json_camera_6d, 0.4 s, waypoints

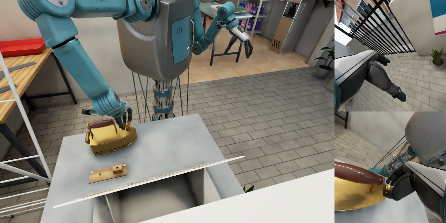R -183 51 740, 0 76 65, 17 -64 75, 23, tips 12 27 124, 20 62 125, 2 68 125. L 379 -314 950, 1 76 65, -87 -31 37, 96, tips 15 12 123, 21 -106 124, 4 -106 125. Base. Camera 618, -1 -76 -65
{"right": {"position": [-0.183, 0.051, 0.740], "rotation": [-0.986, -0.111, 0.127, 0.168, -0.639, 0.750], "gripper": 0.023, "thumb": [0.012, 0.027, 0.124], "index": [0.020, 0.062, 0.125], "middle": [0.002, 0.068, 0.125]}, "left": {"position": [0.379, -0.314, 0.950], "rotation": [-0.486, 0.568, -0.664, -0.874, -0.309, 0.375], "gripper": 0.096, "thumb": [0.015, 0.012, 0.123], "index": [0.021, -0.106, 0.124], "middle": [0.004, -0.106, 0.125]}, "base": [0.000, 0.000, 0.000]}

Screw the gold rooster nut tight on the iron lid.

{"right": {"position": [-0.182, 0.049, 0.738], "rotation": [-0.985, -0.109, 0.134, 0.173, -0.638, 0.751], "gripper": 0.024, "thumb": [0.015, 0.027, 0.124], "index": [0.021, 0.066, 0.125], "middle": [0.004, 0.067, 0.125]}, "left": {"position": [0.379, -0.314, 0.950], "rotation": [-0.486, 0.568, -0.664, -0.874, -0.309, 0.375], "gripper": 0.096, "thumb": [0.015, 0.012, 0.123], "index": [0.021, -0.106, 0.124], "middle": [0.004, -0.106, 0.125]}, "base": [0.000, 0.000, 0.000]}
